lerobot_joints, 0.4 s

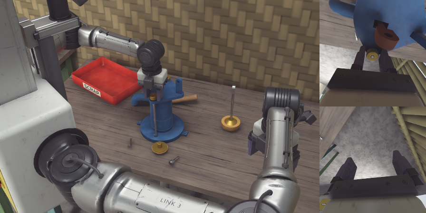R joints 103 71 -93 109 97 -97 39, 461 -401 357, 0 0 -100, 0 -100 0, 94. L joints 82 39 -90 105 83 -87 100, 510 160 217, 0 0 -100, 55 -83 0, 37. Torso joints 314. Base. Camera -156 -812 1083, 46 64 -62, 80 -60 -4
{"right_j1.pos": 103.2, "right_j2.pos": 70.7, "right_j3.pos": -93.3, "right_j4.pos": 109.0, "right_j5.pos": 97.0, "right_j6.pos": -97.2, "right_j7.pos": 38.6, "right_grip.pos": 100, "left_j1.pos": 82.1, "left_j2.pos": 38.8, "left_j3.pos": -89.6, "left_j4.pos": 104.6, "left_j5.pos": 82.7, "left_j6.pos": -87.2, "left_j7.pos": 99.6, "left_grip.pos": 40, "t1.pos": 314.4, "forward.pos": 0.0, "left.pos": 0.0, "turn_left.pos": 0.0}

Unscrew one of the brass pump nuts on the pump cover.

{"right_j1.pos": 103.1, "right_j2.pos": 70.7, "right_j3.pos": -93.3, "right_j4.pos": 109.0, "right_j5.pos": 97.0, "right_j6.pos": -97.1, "right_j7.pos": 38.6, "right_grip.pos": 100, "left_j1.pos": 83.2, "left_j2.pos": 38.8, "left_j3.pos": -91.3, "left_j4.pos": 104.6, "left_j5.pos": 83.4, "left_j6.pos": -85.9, "left_j7.pos": 45.1, "left_grip.pos": 40, "t1.pos": 315.2, "forward.pos": 0.0, "left.pos": 0.0, "turn_left.pos": 0.0}
